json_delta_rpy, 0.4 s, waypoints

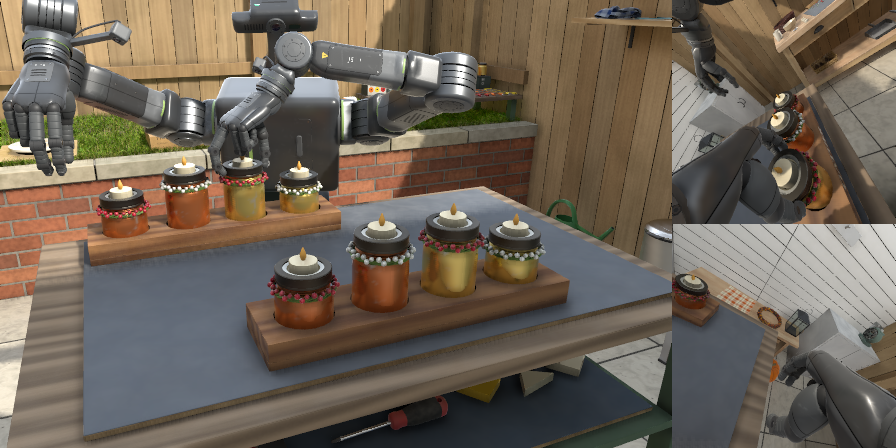R 658 -269 1078, 2 0 -100, 99 12 2, 48, tips 15 15 124, 24 79 126, 7 78 125, -10 40 66, -21 39 59. L 418 -47 1005, 1 -2 -100, -55 83 -2, 74, tips 15 -2 124, 24 -91 125, 6 -91 125, -10 -43 56, -22 -42 51. Base. Camera 1468 107 1290, -93 2 -36, 2 100 0

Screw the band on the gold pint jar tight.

{"right": {"position": {"x": -0.3, "y": 0.0, "z": -0.1}, "rotation": {"roll": 0.1, "pitch": -0.1, "yaw": 0.4}, "thumb": {"thumb_x": -0.1, "thumb_y": 0.3, "thumb_z": 0.0}, "index": {"index_x": 0.0, "index_y": 0.2, "index_z": 0.0}, "middle": {"middle_x": 0.0, "middle_y": 0.1, "middle_z": 0.0}, "ring": {"ring_x": -0.1, "ring_y": 0.0, "ring_z": -0.4}, "little": {"little_x": 0.3, "little_y": 0.0, "little_z": -0.1}}, "left": {"position": {"x": -0.2, "y": -1.0, "z": 0.6}, "rotation": {"roll": 0.3, "pitch": 0.2, "yaw": 42.9}, "grip": 0.91, "thumb": {"thumb_x": 0.0, "thumb_y": 6.5, "thumb_z": 0.1}, "index": {"index_x": 0.0, "index_y": -6.9, "index_z": 0.0}, "middle": {"middle_x": 0.0, "middle_y": -6.0, "middle_z": 0.1}, "ring": {"ring_x": 0.1, "ring_y": 1.9, "ring_z": 5.1}, "little": {"little_x": 0.8, "little_y": 1.6, "little_z": 4.1}}, "base": {"forward": 0.1, "left": -0.2, "turn_left": 0.0}}
